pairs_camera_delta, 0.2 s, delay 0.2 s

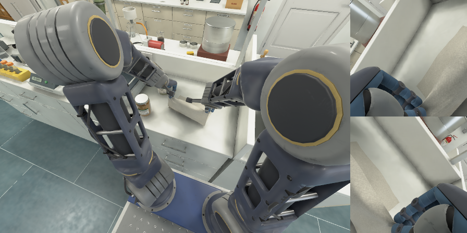R 155 -35 651, 0 60 80, 39 -73 56, 0, tips 13 28 104, 18 38 104, 4 38 105, -11 38 103. L -17 -113 712, 0 60 80, -57 66 -49, 0, tips 13 -27 104, 17 -40 104, 3 -37 105, -10 -39 102. Camera 636, 0 -60 -80

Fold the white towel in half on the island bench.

R: position x=+9 y=-9 z=+17 thumb thumb_x=+1 thumb_y=+6 thumb_z=-2 index index_x=-1 index_y=-4 index_z=-2 middle middle_x=+0 middle_y=-2 middle_z=+0 ring ring_x=+0 ring_y=+0 ring_z=+0 | L: position x=+9 y=-9 z=+17 thumb thumb_x=+0 thumb_y=-4 thumb_z=-1 index index_x=+0 index_y=+2 index_z=-1 middle middle_x=+0 middle_y=+0 middle_z=+0 ring ring_x=+0 ring_y=+0 ring_z=+0
